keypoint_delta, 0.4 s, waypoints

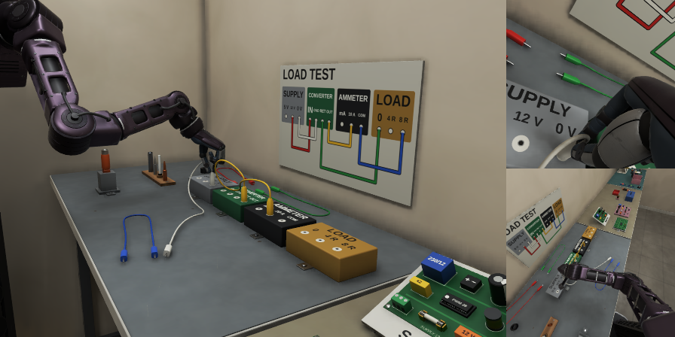R -110 247 1121, -1 100 7, 98 0 18, 0, tips 13 29 105, 14 43 106, 5 36 60, -8 34 54, -18 33 48. Base. Camera 337, 0 21 98, 100 0 0

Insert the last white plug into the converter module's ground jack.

R499497500486500497512501502t500492499i499514500m500500502r500500502l500500503 B500500500
